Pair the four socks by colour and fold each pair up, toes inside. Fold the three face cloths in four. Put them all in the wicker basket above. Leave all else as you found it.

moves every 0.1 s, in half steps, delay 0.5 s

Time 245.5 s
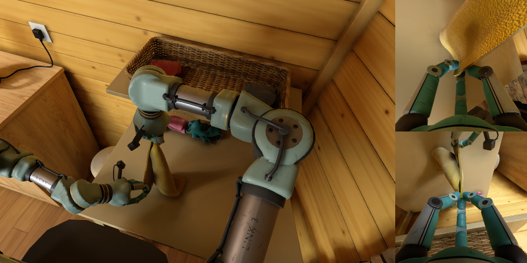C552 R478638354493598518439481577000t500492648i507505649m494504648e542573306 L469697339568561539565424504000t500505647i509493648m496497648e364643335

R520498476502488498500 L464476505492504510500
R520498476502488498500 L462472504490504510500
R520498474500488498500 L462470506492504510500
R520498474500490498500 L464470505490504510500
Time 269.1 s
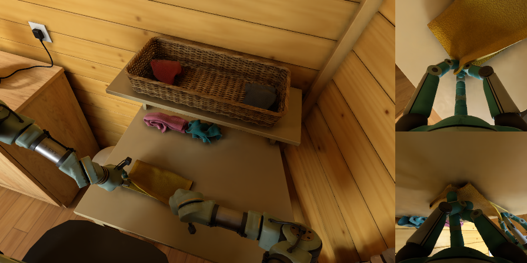C552 R498710334482588543403477507029t500517634i471502628m503479635e572644281 L445710352529590532589487456000t500506647i510495648m497497647e373615347

R500470498 L498498498t500495499i494503498m502501500
R500474498500502500500t500499500 Lt500488495i484509493m513507495
R502476498i501500500 Lt500482491i478513487m521512489
R507478497498504502500 Lt500489495i487508493m514508493
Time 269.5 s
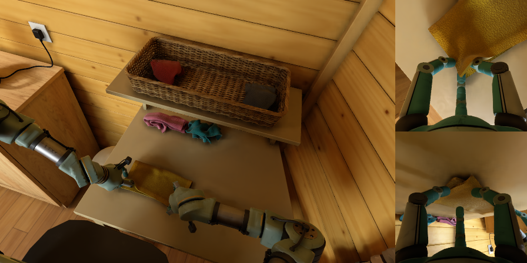C552 R498705334482588543403477506051t500466647i527518647m470515647e573641282 L446709352529590533589487456027t500524646i519489646m483490645e373615347

R509478496498506502500 L499494496t500498500i496501499m504502499
R511476494496508501500 L497492493t500501501i500499501m501500501
R512476492496510501500 L496486489t500502502i501498502m499499502
R514478493496510501500 L495484487t500502502i502498502m498499502
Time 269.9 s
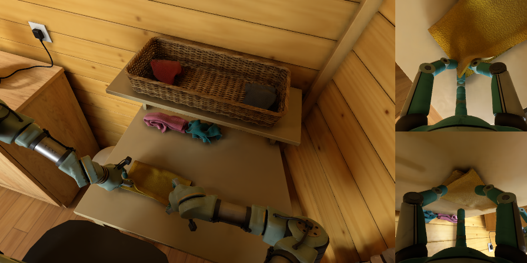C552 R498701334482588543403477507059t500462647i532519647m467519647e573638283 L445709352529590532589487456010t500515643i510494642m489494642e373615347

R516478491496512501500 L494480482t500502502i502498502m498498502
R518478492496512501500 L492478482i502498502m498498501
R520478492495514503500 L490474481m498499501
R520480492493514503500 L489474483i501499501
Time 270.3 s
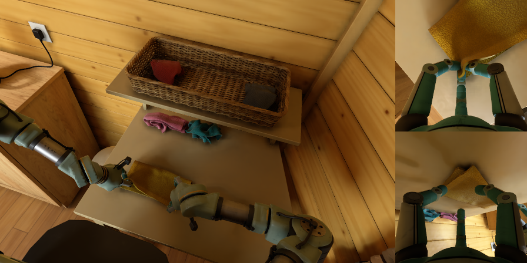C552 R500697334483589542404476511060t500462647i533519647m467519647e574636283 L445709352529590533589487456006t500513643i509496642m491495643e373615347

R520480492493516503500 L491472486t500501501i501499501m499499501
R520480492494516501500 L490474490m499499501
R521480490494516501500 L489474494500498500500
R523480491496514501500 L488474497498496500500t500504500i505497501m495497501
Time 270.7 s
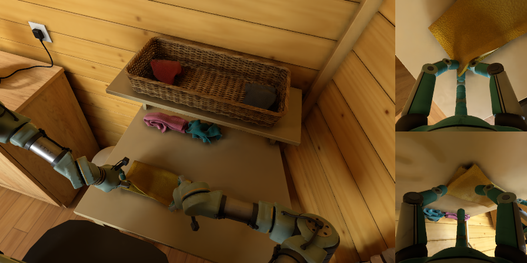C552 R503694333485590541405476518060t500462647i533519647m467519647e576633282 L444706349529590533589487456012t500515645i511493645m489493645e372613346

R523480491495514503500 L488472499495490497500t500506500i507496501m493496501
R521482490493514503500 L485470501493486496500t500505500
R520484492493514503500 L485468503489482496500
R518484492494514501500 L483468502488478497500e473478490
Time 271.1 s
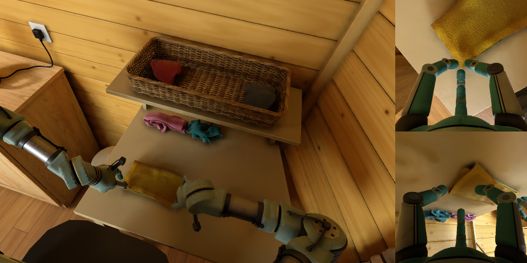C552 R506691332487591539407475527060t500462647i533519647m467519647e578630281 L442702348529590532589487456014t500516646i512493646m488493646e370610346

R518486494496514501500 L481466504486476497500e468488485
R516488493496512501500 L481468502484474497500
R516488493496512501500 L481470502485474495500
R514488493496510501500 L483472502487474495500
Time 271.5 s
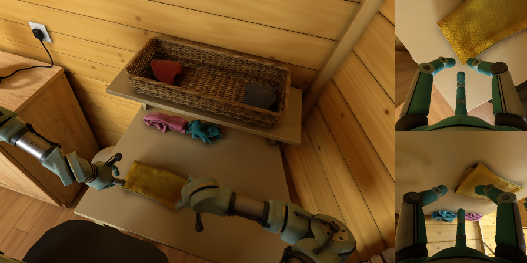C552 R510688330489592537410475535060t500462647i533519647m467519647e580627280 L440698348529590532591484462027t500522646i518489647m481489647e367607345

R513490495498508502500 L485474503489478496500
R509492496498506502500 L485478501488480497500
R507494495 L489482502490484498500
R505496497498504500500 L492488500
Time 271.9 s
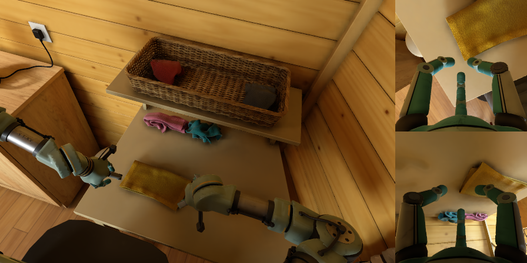C552 R513687329491593535413475543060t500462647i533519647m467519647e581624279 L437693348527592528595480476029t500522646i519489647m481489647e362604342

R503496497 L496492499496494499500
R500498498500502500500
hold
hold
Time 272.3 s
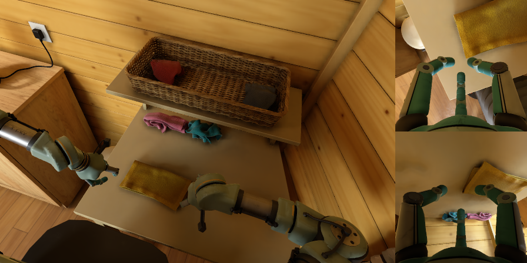C552 R515685329492594534415476547060t500462647i533519647m467519647e582622278 L435689349526594525597476490029t500522646i519489647m481489647e358601340

hold
R498498498500498500500t500496500i503502500m497502500
R496498499500496500500t500494500i505503500m495503500
R493498503498492498500i505503500
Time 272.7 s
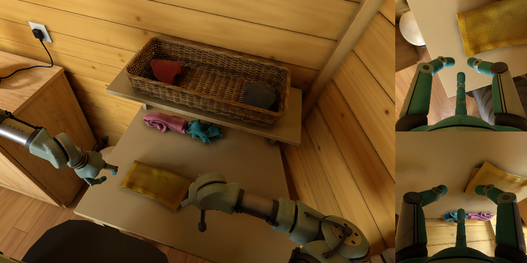C552 R516685329492594533416476549060t500462647i533519647m467519647e582622278 L434688349525594523597476494029t500522646i519489647m481489647e357599340

R491498504498488498500
R488498508499484496500
R484500509499480496500
R481500512499476494500
R479500514497474493500
R476500515497470493500
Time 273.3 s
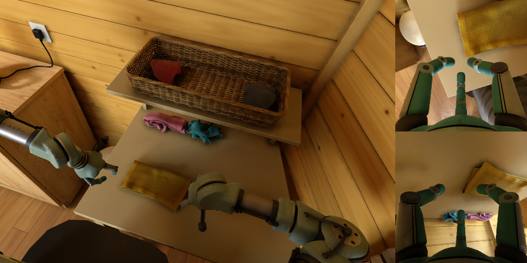C552 R515685329492594533415476547069t500457647i536521647m463521647e582622278 L434688349525594523597476494029t500522646i519489647m481489647e357599340

R474500517498468491500
R471502518498464491500
R471502520498462491500
R469504522496460491500
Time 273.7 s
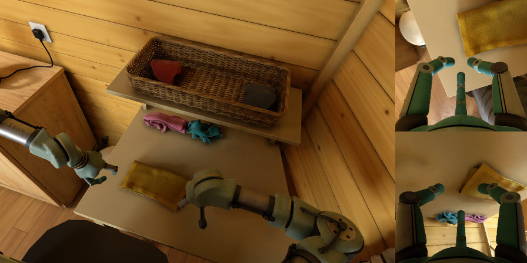C552 R513686330491595531410479538071t500456647i538522647m462522647e580622280 L434688349525594523597476494029t500522646i519489647m481489647e357599340

R467502521496458489500
R466504523496456489500
R466502523496456489500
R466504523496456489500
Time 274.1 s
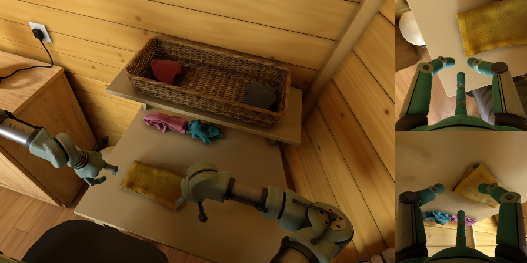C552 R509686334490595528404484522071t500456647i538522647m462522647e577621285 L434688349525594523597476494029t500522646i519489647m481489647e357599340

R466504525496456489500
R464504525496454489500
R464504525496454491500
R466504523498456491500
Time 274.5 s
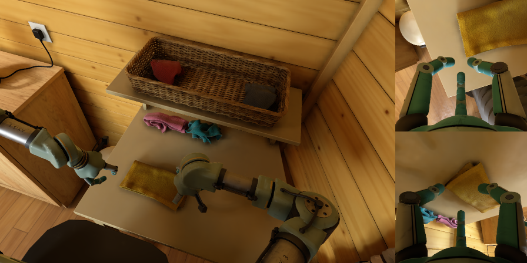C552 R503687337489597523401489498071t500456647i538522647m462522647e571621291 L434688349525594523597476494029t500522646i519489647m481489647e357599340

R466506523498456489500
R469506522498458489500
R469506522496458489500
R471506522496460491500
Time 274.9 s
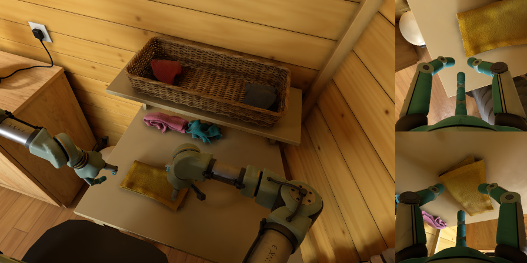C552 R498688342490598518404495473071t500456647i538522647m462522647e565621298 L434688349525594523597476494029t500522646i519489647m481489647e357599340

R471506520498462491500
R473506519498466491500
R476506517497468493500
R478506516497470493500
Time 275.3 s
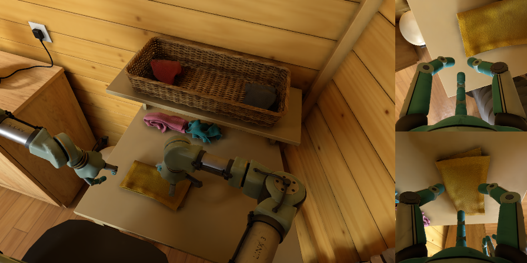C552 R492690346492599514414500450071t500456647i538522647m462522647e557621303 L434688349525594523597476494029t500522646i519489647m481489647e357599340

R481506514499472494500
R485506513499476496500
R485508511497478495500
R488512510497480497500
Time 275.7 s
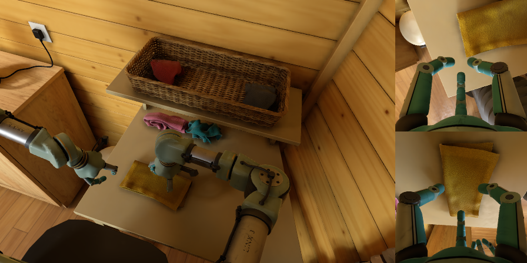C552 R487691350494599510427503432071t500456647i538522647m462522647e550622308 L434688349525594523597476494029t500522646i519489647m481489647e357599340

R488516510495480497500
R489518512495480497500
R487518512495480497500
R487520512497480497500
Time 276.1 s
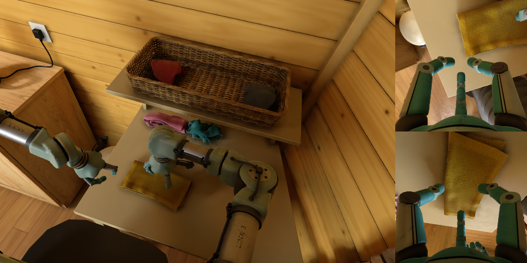C552 R484692353497600508439504421071t500456647i538522647m462522647e545623310 L434688349525594523597476494029t500522646i519489647m481489647e357599340

R488520510496482499500
R490520508496484499500
R492518509496486499500
R492516507498486498500
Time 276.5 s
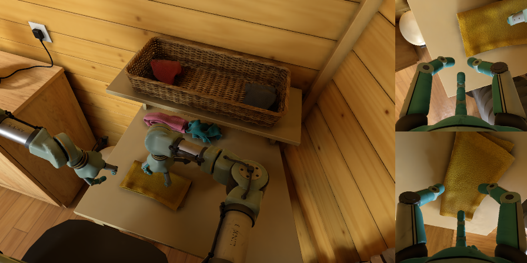C552 R482695355498600505449503414071t500456647i538522647m462522647e540625312 L434688349525594523597476494029t500522646i519489647m481489647e357599340

R494514507498488498500
R495512503
hold
R498502500500498500500
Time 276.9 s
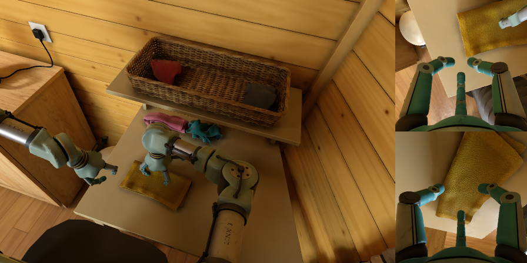C552 R479699357499600502459501409071t500456647i538522647m462522647e535628313 L434688349525594523597476494029t500522646i519489647m481489647e357599340

hold
hold
hold
hold
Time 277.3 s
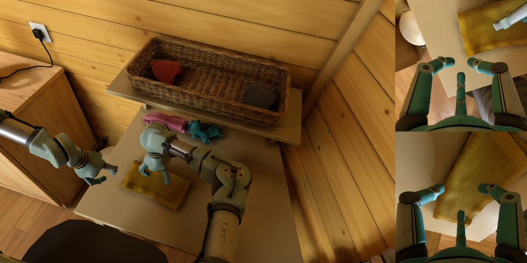C552 R478702358500600500465500406071t500456647i538522647m462522647e532630314 L434688349525594523597476494029t500522646i519489647m481489647e358599340

hold
R503496497
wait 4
Rt500478500
Rt500484501
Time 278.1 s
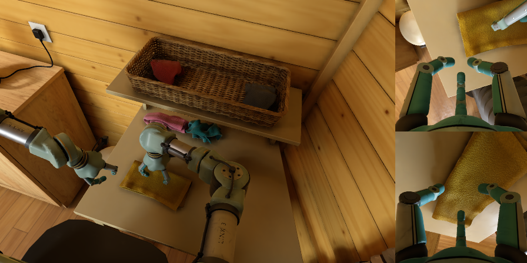C552 R478703358500600500466500406071t500456647i538522647m462522647e531631314 L434688349525594523597476494029t500522646i519489647m481489647e358599340

Rt500487501
Rt500492501
Rt500492501
Rt500491500
Rt500491499
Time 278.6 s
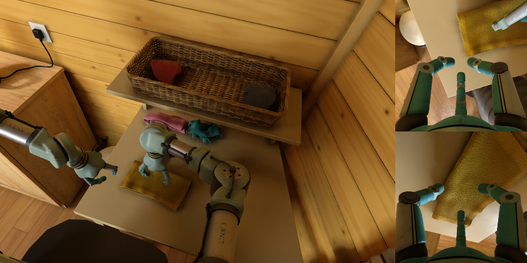C552 R478702358500600500466500406075t500451647i538522647m462522647e531631314 L434688349525594523597476494029t500522646i519489647m481489647e358599340

Rt500491499
Rt500491499
Rt500492498
Rt500491497
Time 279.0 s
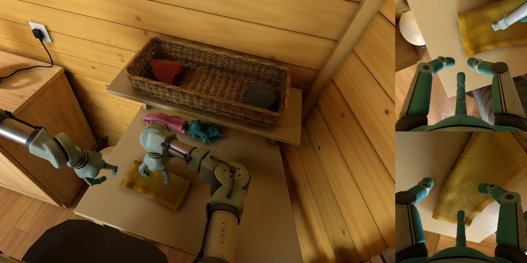C552 R478702358500600500466500406086t500434649i538522647m462522647e531631314 L434688349525594523597476494029t500522646i519489647m481489647e358599340

hold
hold
hold
R503500497t500499500
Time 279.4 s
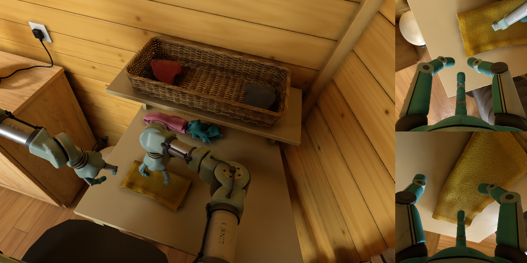C552 R478702358500600500466500406094t500422648i538522647m462522647e531631314 L434688349525594523597476494029t500522646i519489647m481489647e358599340

R503502497
R503506497
R500508498t500501500
R500512498
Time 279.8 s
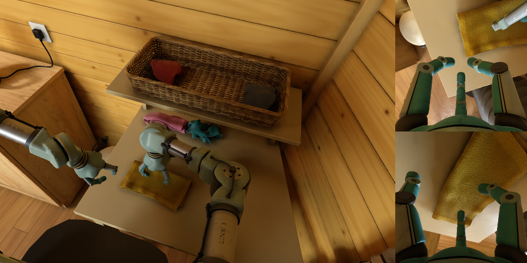C552 R478702358500600500466500406100t500413645i538522647m462522647e531631314 L434688349525594523597476494029t500522646i519489647m481489647e358599340

R500514498
R501516496
R501516496
R501516496
R500516498
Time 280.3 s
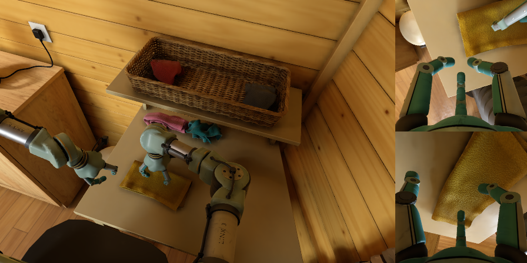C552 R478704358500600500466500406100t500413645i538522647m462522647e531631313 L434688349525594523597476494029t500522646i519489647m481489647e358599340

R502514498
R500512498
R500508498
R500506498
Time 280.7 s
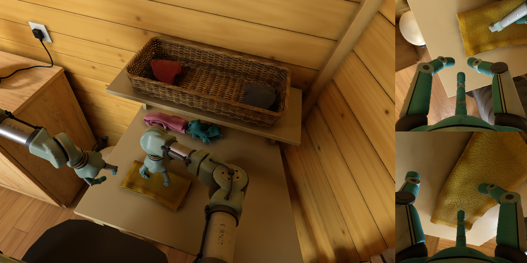C552 R478707358500600500466500406100t500414645i538522647m462522647e531633313 L434688349525594523597476494029t500522646i519489647m481489647e358599340

hold
L500498498
hold
hold
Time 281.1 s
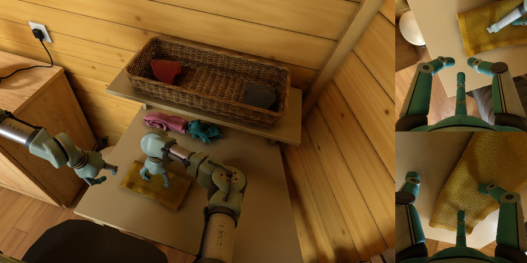C552 R478709358500600500466500406100t500414645i538522647m462522647e530635313 L434688349525594523597476494029t500522646i519489647m481489647e358599340

Ri487492501m513492501
Ri491495503m509495503
Ri491495503m509495503
R503504497i491494502m509494502
Ri488493501m512493501
Rt500499500i487492499m513492499
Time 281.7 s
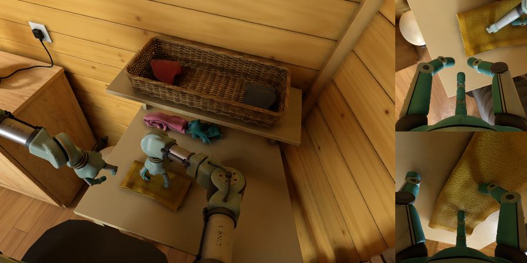C552 R478710358500600500466500406100t500414645i538522647m463522647e530636313 L434688349525594523597476494029t500522646i519489647m481489647e357599340

Ri485492498m515492498
Ri485492497m515492496
Ri486492497m512493497
hold
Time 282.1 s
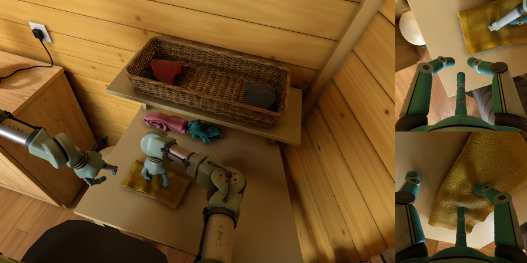C552 R478709358500600500466500406088t500414645i531518650m470517650e530635313 L434688349525594523597476494029t500522646i519489647m481489647e357599340

hold
hold
hold
hold
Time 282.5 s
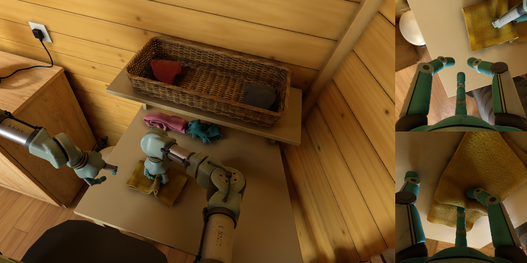C552 R478710358500600500466500406066t500412645i516509649m485508649e530636313 L434688349525594523597476494029t500522646i519489647m481489647e357599340

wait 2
R502504498
R502500498
R502494498
R502490498
R502482498
R503476497
R501472496
R501470496
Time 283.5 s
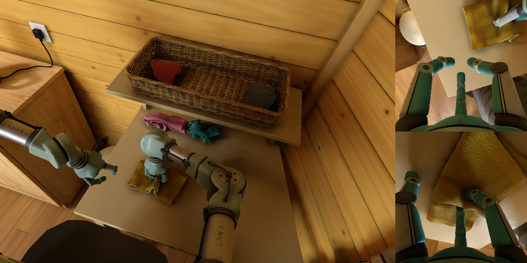C552 R478709358500600500466500406062t500412645i513506649m487506649e530636313 L434688349525594523597476494029t500522646i519489647m481489647e357599340

R500470498
R503468497
R503464497
R503460495502500500500
